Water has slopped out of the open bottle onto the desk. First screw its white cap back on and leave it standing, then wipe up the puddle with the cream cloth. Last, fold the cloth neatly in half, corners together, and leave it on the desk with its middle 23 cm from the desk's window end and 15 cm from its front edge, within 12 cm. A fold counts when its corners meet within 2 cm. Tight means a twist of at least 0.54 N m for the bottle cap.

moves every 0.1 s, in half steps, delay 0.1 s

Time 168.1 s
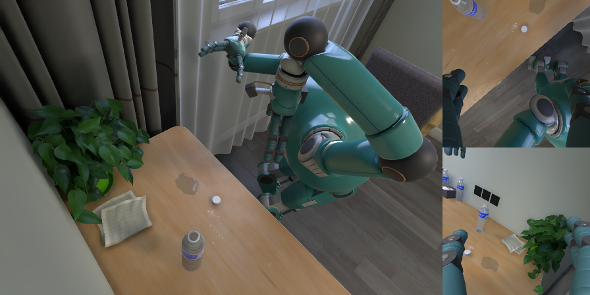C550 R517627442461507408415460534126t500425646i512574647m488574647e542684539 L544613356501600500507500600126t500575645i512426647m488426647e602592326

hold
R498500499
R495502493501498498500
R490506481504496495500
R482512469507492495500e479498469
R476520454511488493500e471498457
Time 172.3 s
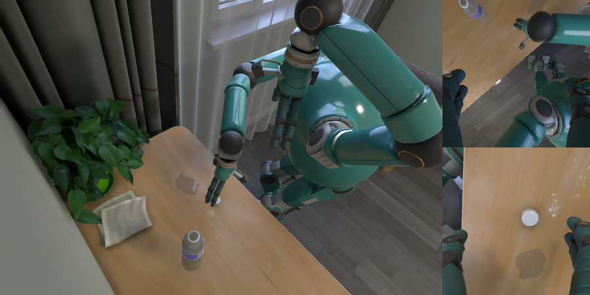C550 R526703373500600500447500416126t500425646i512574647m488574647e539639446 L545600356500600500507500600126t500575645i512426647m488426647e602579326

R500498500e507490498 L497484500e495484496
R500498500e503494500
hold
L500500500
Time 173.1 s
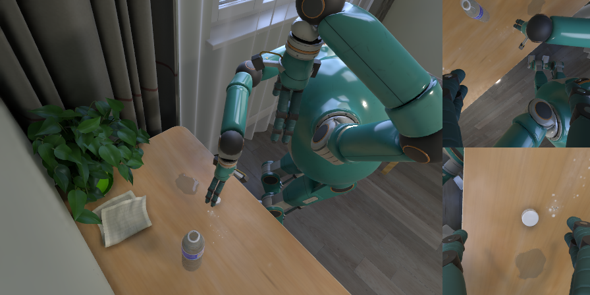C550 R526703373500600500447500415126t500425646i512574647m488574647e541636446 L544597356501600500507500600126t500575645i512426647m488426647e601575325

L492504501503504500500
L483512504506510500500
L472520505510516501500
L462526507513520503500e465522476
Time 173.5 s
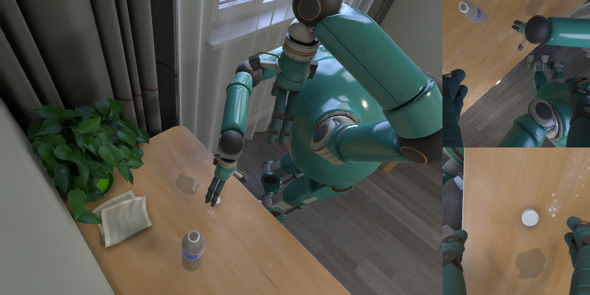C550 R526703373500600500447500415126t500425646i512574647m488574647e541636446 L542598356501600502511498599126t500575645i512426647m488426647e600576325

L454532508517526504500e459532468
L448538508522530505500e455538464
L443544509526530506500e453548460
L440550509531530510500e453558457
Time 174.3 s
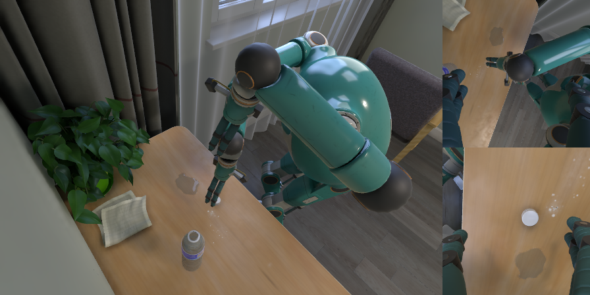C550 R526703373500600500447500415126t500425646i512574647m488574647e541636446 L519616360496592539552468580126t500575645i512426647m488426647e582596309

L444552473539512531500e499604455
L447552460538506535500e511606459
L453550441537498537500e528606464
L461546425532490540500e544602470
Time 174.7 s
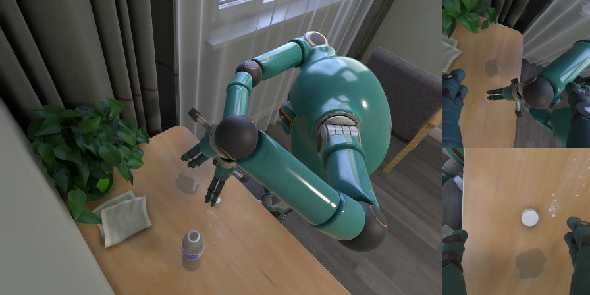C550 R526703373500600500447500415126t500425646i512574647m488574647e541636446 L508626357485577562566461564126t500575645i512426647m488426647e581617300

L469546410526482541500e558600476
L481546397519476540500e570590483
L493544389511472536500e576576491
L506544379505468534500e584566498
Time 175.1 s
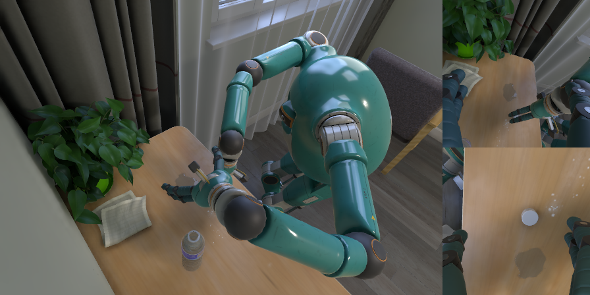C550 R526703373500600500447500415126t500425646i512574647m488574647e541636446 L499637337456551574571469564126t500575645i512426647m488426647e593638295

L517536378500466531500e584552503
L529534380495466527500e584544509
L538530388490466523500e579536512
L542526399490468518500e572526514
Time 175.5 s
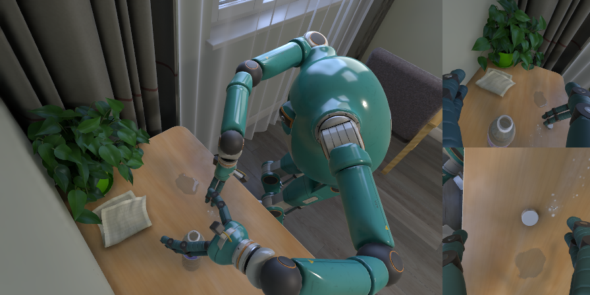C550 R526703373500600500447500415126t500425646i512574647m488574647e541636446 L501645314432538563561482577126t500575645i512426647m488426647e611650295

L540518413490472515500e561520515
L537514429490478512500e551514514
L531510445491484508500e538508511
L521506466495490503500e523502507
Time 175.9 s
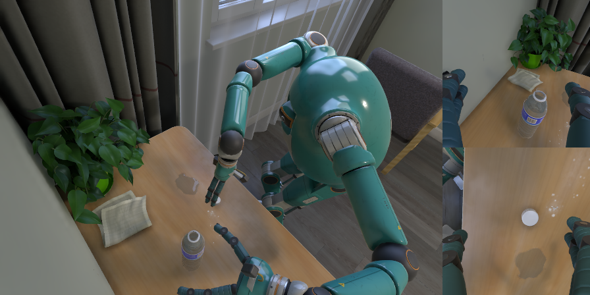C550 R526703373500600500447500415126t500425646i512574647m488574647e541636446 L511650291414531541542497590126t500575645i512426647m488426647e624655298

L510502482499494502500
hold
hold
hold
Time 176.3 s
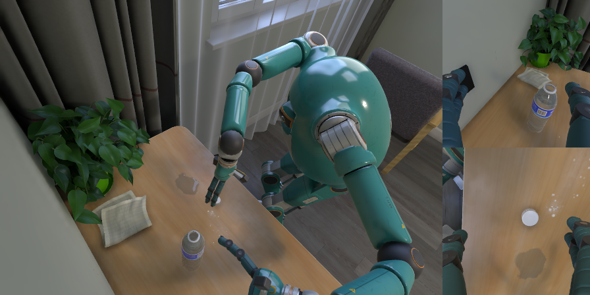C550 R526703373500600500447500415126t500425646i512574647m488574647e541636446 L514651286412531536538500593126t500575645i512426647m488426647e628656299

hold
hold
hold
L499500502
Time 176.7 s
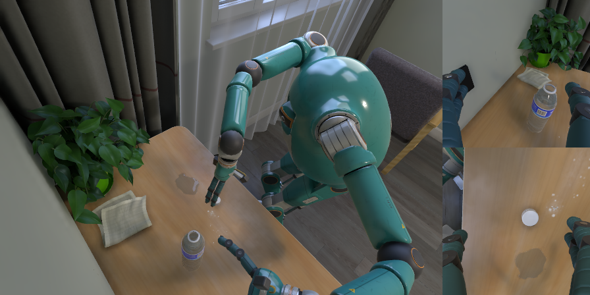C550 R526703373500600500447500415126t500425646i512574647m488574647e541636446 L513651286412531536538500593126t500575645i512426647m488426647e627656299

hold
hold
hold
R498506499t500507500i500493500m500493500 L503508505t500492500i500508500m500508500
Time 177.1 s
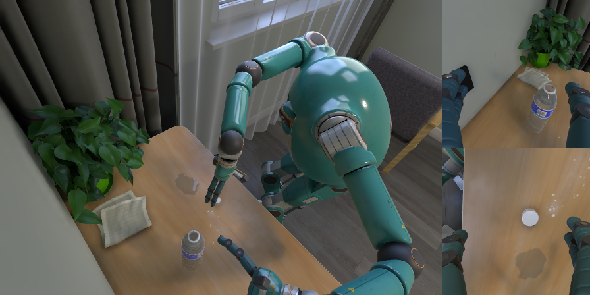C550 R526703373500600500447500415126t500425646i512574647m488574647e541636446 L513651286412531536538499593126t500575645i512426647m488426647e627656299

R497512495t500512500i500488500m500488500 L505516512t500488500i500512500m500512500
R497520492t500511500i500489500m500489500 L507524516t500489500i500511500m500511500
R497524492t500509499i500490499m500490499 L507528516t500491500i500509500m500509500
R494526492t500507500i500489500m500489500 L509536521t500498501i500503501m500503501
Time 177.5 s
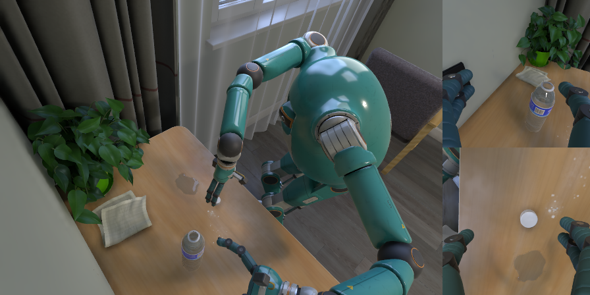C550 R525705372500600500447500415111t500435646i512563647m488563647e542638444 L514654289412531536538499593110t500564646i512437647m488437647e629658300

R495526493t500506500i500489500m500489500 L509542526t500503500i500502500m500502500
R497524495t500506500i500488500m500488500 L512546529t500501499i500502499m500502499
R498520496t500506500i500489500m500489500 L514550533t500498499i500502499m500502499
R498516496t500507500i500490500m500490500 L514552533i500500499m500500499
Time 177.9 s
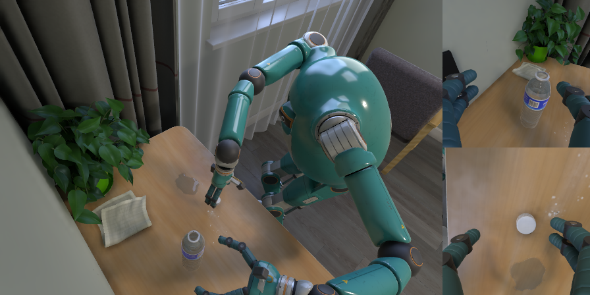C550 R524711370500600500447500415090t500443646i512551647m488551647e544642442 L516663294412531536538499593106t500564646i512441647m488441647e634663303

R498514499t500508500i500495500m500495500 L514552533498500499500t500487501i500509501m500509501e527520521
R500512500t500509500i500497500m500497500 L512548529t500498500i500500501m500500501e524514518
R500510500t500505500i500500499m500500499 L511542528i500499500m500499500
R500510500t500503500i500494500m500494500 L509536523
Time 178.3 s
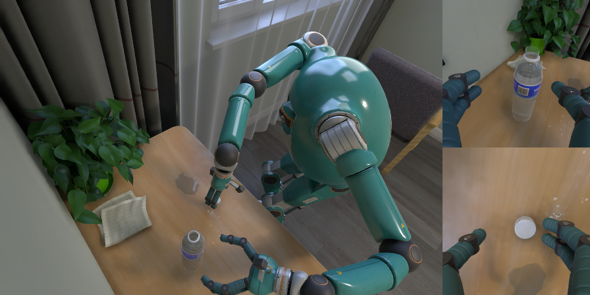C550 R524714370500600500447500415073t500452646i512542647m488542647e546643441 L519673301412531536538500593092t500555646i512446647m488446647e639668308

R500512500t500500499i500499500m500499500 L507530516
R500510500t500503499 L507524514
R500510500t500508500i500496500m500496500 L505520512
R500510500t500503500i500501500m500501500 L502510507
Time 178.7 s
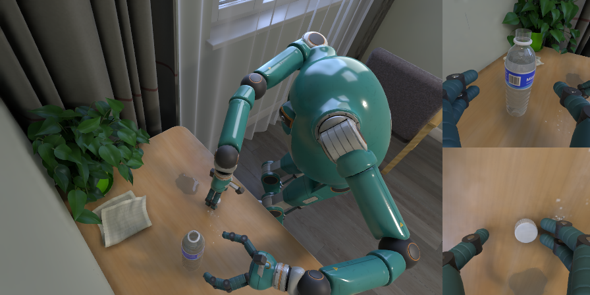C550 R524716370500600500447500415068t500455645i512540647m488540647e546645440 L521680305412531536538500593100t500559646i512442647m488442647e642671311

R500510500
hold
R500504500i500503500m500503500
hold
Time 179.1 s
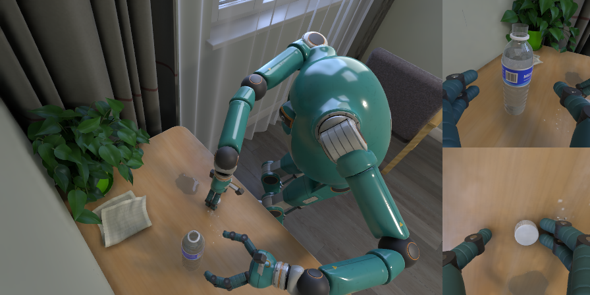C550 R524718370500600500447499415063t500458645i512539646m488539646e546646440 L521681306412531536538500593100t500559646i512442647m488442647e642672311

Ri500503500m500504500
Ri500504500
hold
hold
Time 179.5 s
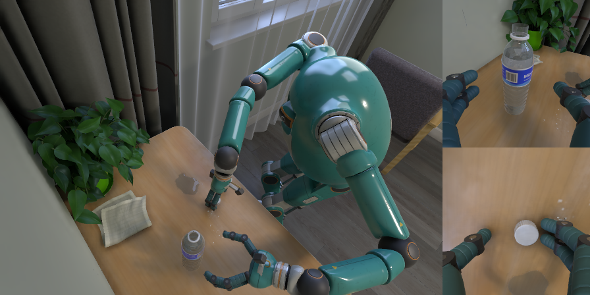C550 R524718370500600500447499415065t500458645i512540646m488541646e546646440 L521681306412531536538500593100t500559646i512442647m488442647e642672311

R500504500501498498500 L500500497
Ri500502501m500502501
hold
hold
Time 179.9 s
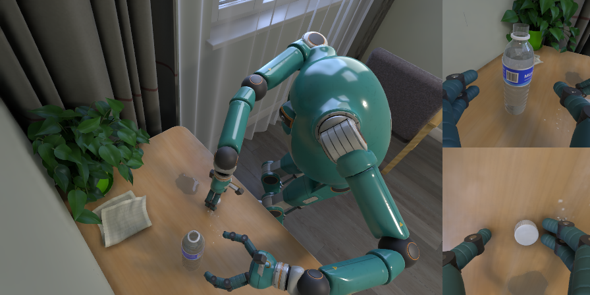C550 R524718370500600500447500415066t500458645i512542646m488541646e547646440 L521681306412531536538500593100t500559646i512442647m488442647e642672311

R500502500t500509500i500492500m500492500 L486506507t500495500i500505500m500505500
R498498499t500512500i500488500m500488500 L474512515
Rt500512500 L465514520i500505500m500505500
Rt500512500i500488500m500488500 L462514520t500498500i500505500m500505500
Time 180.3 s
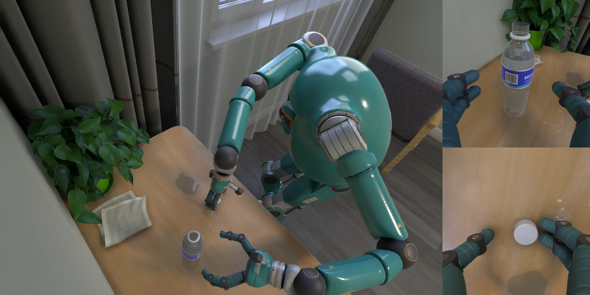C550 R524717370500600500447500415055t500464645i512537647m488536647e547646440 L519683308412531536538500593094t500556646i512445647m488445647e640672311

Rt500512500i500488500m500488500 L464512517t500498500i500505500m500505500
Rt500510500i500488500m500488500 L468512512i500505500m500505500
Rt500505499i500496499m500496499 L471512512t500497500i500503500m500503500
Rt500502500i500497500m500497500 L474508512t500496500
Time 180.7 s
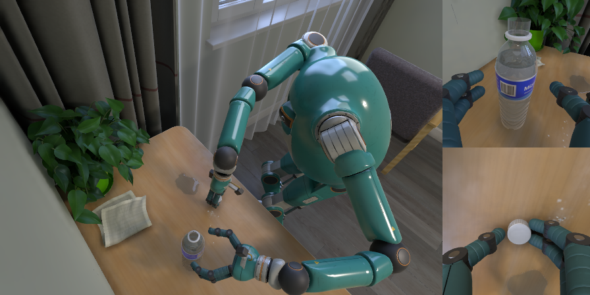C550 R524717370500600500447500415027t500478645i512523647m488522647e547646439 L511685311412531536538500592086t500553646i512450646m488451646e635673308

Rt500505499i500496499m500496499 L475508510t500501500
Rt500513496i500489497m500490497 L478508507t500496500i500504500m500504500
Rt500520491i500484494m500484494 L486504504t500498500i500501500m500501500
Ri500484494 L496502502t500495500i500503500m500503500
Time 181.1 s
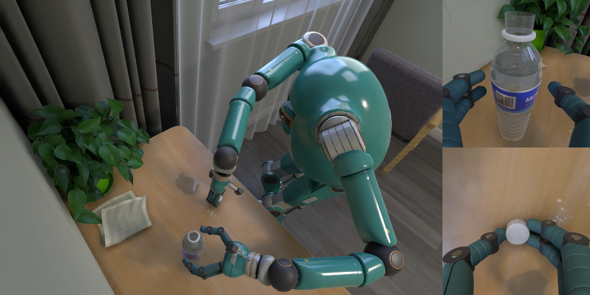C550 R524717370500600500447500415023t500480645i512520647m488520646e547646439 L506687314412531536538500592082t500552646i512452646m488452646e630674307

Rt500518493i500485495m500486495 Lt500499500i500498500m500498500
Rt500516494
Lt500501500i500498500m500498500
Rm500487496
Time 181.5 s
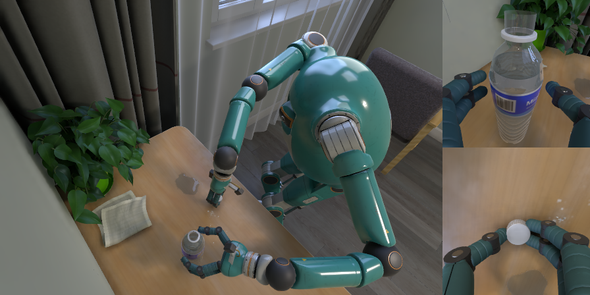C550 R524717370500600500447500415021t500482645i512520646m488519646e547646439 L505687314412531536538500593078t500548646i512453647m488453647e630673307

hold
hold
Rt500515494i500486496m500488496
Ri500487496
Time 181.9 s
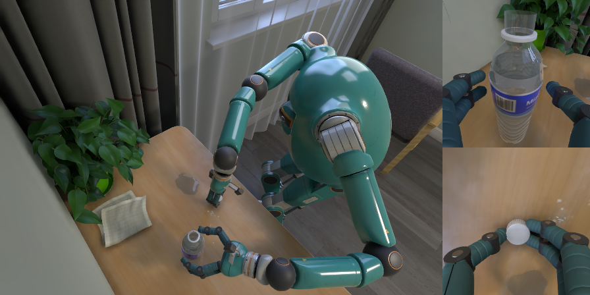C550 R524717370500600500447500415021t500481645i512520646m488518646e547646439 L505687314412531536538500593080t500549646i512452646m488452646e630673307

hold
hold
R502488501500486500500 L500500500502500504500t500495500i500505500m500505500
R503474505500470500500t500514495m500489497 L500500500503500505500
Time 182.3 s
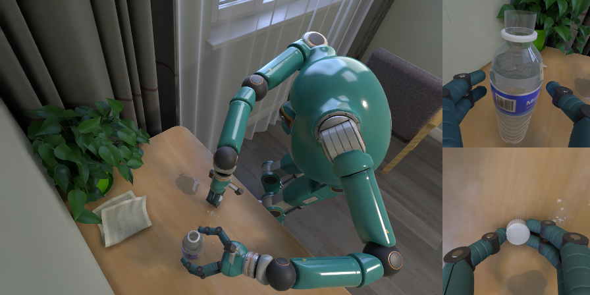C550 R524717370500600500447500415021t500481645i512520647m488518646e547646439 L505687314412531536538500593080t500549646i512452646m488452646e630673307

R505456510500448500500 L500500500503500505500i500505500m500505500
R505442512500430500500e475460526 L500500500502500507500t500497500i500505500m500505500
R507430516500416500500i500488496e473452529 Li500505500m500505500
R508422518500410500500t500513495m500490496e475452529 L500502500502500504500t500496500i500505500m500505500
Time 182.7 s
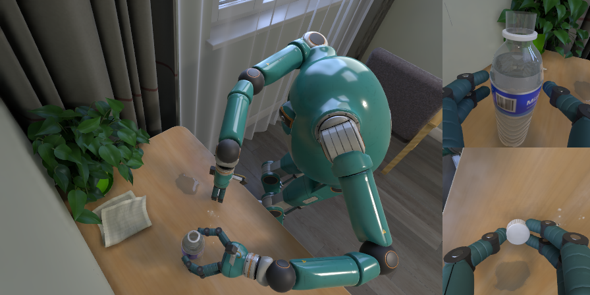C550 R525709371500600500481500402021t500481645i512520647m488519646e543640443 L505687314411527537538500593070t500544646i512457646m488457646e630678309

R510420516500406500500e481456526 Lt500496500i500505500m500505500
R508420518500404500500t500512496i500489497m500490497e485454521 L500500500t500495500i500505500m500505500
R507422516501404498500m500491497 Lt500495500i500505500m500501500
R507422514500404500500t500513495i500489496m500490497 Lt500495500i500505500m500499500
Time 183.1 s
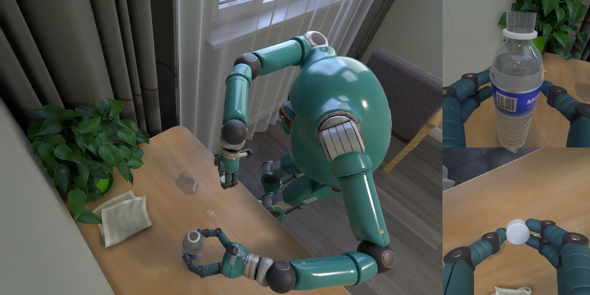C550 R527692375500600500548500412021t500481645i512520647m488518646e538630449 L505687314410524537538500593060t500540646i512463647m488462647e630679310

R508422512500404500500 Li500503500m500503500
R507420514500404500500t500512495i500488496m500494498 Lt500488498i500509499m500511499
R505422512500404500500e501460508 Lt500480495i500516497m500518497
R504422511500404500500t500511496m500497499e505456504 Lt500479494i500518496m500519496
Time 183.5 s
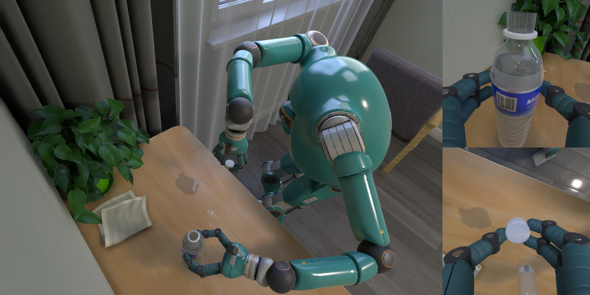C550 R528675378500600500594500465020t500481645i512521647m488515646e537622453 L505687314410525537538500593057t500537646i512464647m488463647e630679310

R505422510500404500500e507458501 Lt500477494i500519496m500520496
R505422510500406500500e507462501 Li500519496
R506428508500412500500i500486495m500494498e510468498
R505438507500424500500e511468496 Li500516497
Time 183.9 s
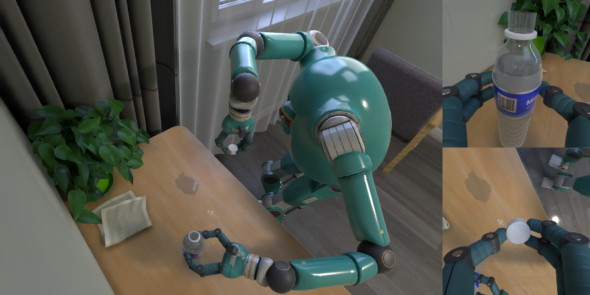C550 R529658380500600500594500534021t500481645i512521647m488517646e538613454 L505688314410525537538500593050t500534645i512468646m488467646e630679310

R503454505500442500500
R502470504500460500500t500512496
R500484503500480500500
hold
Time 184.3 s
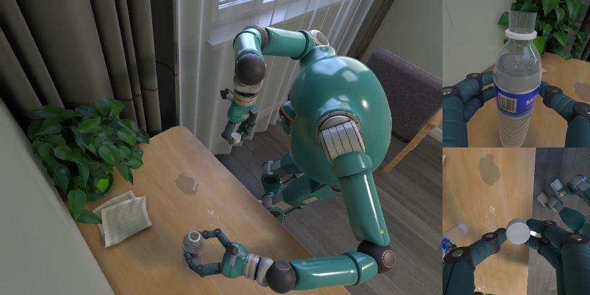C550 R530647382500600500570500571021t500481645i512521647m488517646e540608453 L505688314410525537538500593049t500534645i512468646m488467646e630679310

hold
hold
R500502500 L503488505500502500500
R500502500500498500500 L507478516498506499500
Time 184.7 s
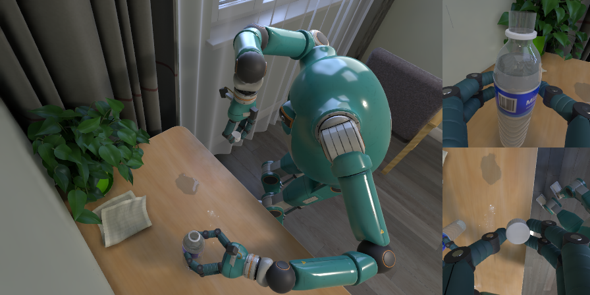C550 R530647382501600500568500573021t500481645i512521646m488517646e540608453 L505688314410525537538500593049t500534645i512468646m488467646e630679310

R500502500500496500500 L511478533495512496500
R500502500500496500500 L517484548494518492500
R500504500500496500500 L520490559494522492500
R502504501500494500500 L522492564495524493500e502478488
